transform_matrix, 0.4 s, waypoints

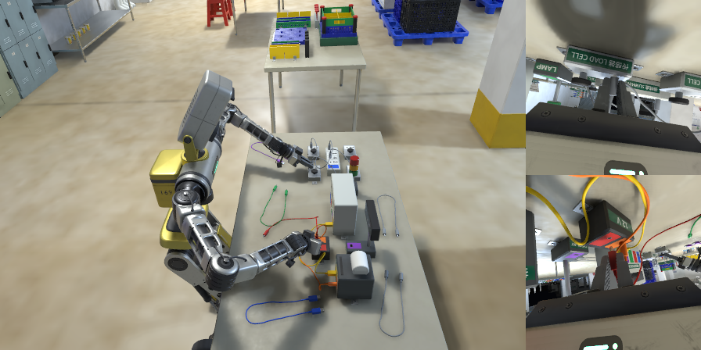R 487 -140 94, 39 68 -62, -87 50 -1, 12. L 477 419 49, 80 0 -59, 1 100 0, 13. Base. Camera 442 -1187 1208, -10 79 -60, 99 8 -7
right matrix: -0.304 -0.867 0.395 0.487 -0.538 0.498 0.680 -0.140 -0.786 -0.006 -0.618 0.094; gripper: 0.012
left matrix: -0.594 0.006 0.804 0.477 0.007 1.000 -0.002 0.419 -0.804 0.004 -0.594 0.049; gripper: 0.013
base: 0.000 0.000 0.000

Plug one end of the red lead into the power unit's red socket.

right matrix: -0.304 -0.868 0.393 0.487 -0.538 0.497 0.681 -0.139 -0.786 -0.004 -0.618 0.092; gripper: 0.000
left matrix: -0.592 0.006 0.806 0.478 0.007 1.000 -0.002 0.419 -0.806 0.004 -0.592 0.049; gripper: 0.000
